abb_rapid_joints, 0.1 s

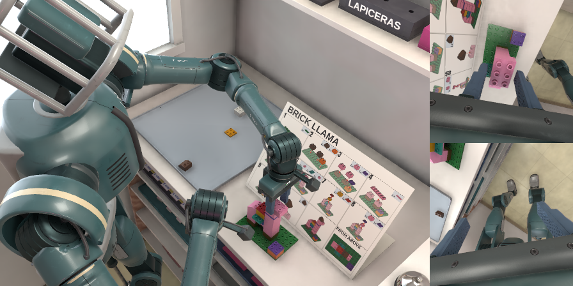R joints 50 38 -59 132 -106 98 -95, 298 -77 215, -7 26 -96, -5 -96 -26, 110. L joints 73 24 -85 89 -105 87 19, 477 75 158, 1 0 -100, -71 -70 0, 44. Torso joints 490. Base. Camera 347 -661 1120, -3 70 -71, 100 3 -1
T_ROB_R: MoveAbsJ [49.8,38.0,-59.3,132.2,-105.7,97.6,-94.9], vmax, fine, tool0;
T_ROB_R: g_MoveTo 110.0;
T_ROB_L: MoveAbsJ [73.4,24.1,-85.1,89.0,-105.4,87.3,18.9], vmax, fine, tool0;
T_ROB_L: g_MoveTo 44.1;
Set_torso [490.3];
Set_base [0.0,0.0,0.0];

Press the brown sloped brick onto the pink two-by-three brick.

T_ROB_R: MoveAbsJ [49.8,38.0,-59.4,132.2,-105.8,97.6,-94.8], vmax, fine, tool0;
T_ROB_L: MoveAbsJ [74.9,26.6,-84.0,93.4,-103.8,89.5,20.5], vmax, fine, tool0;
Set_base [-0.2,-0.1,0.0];
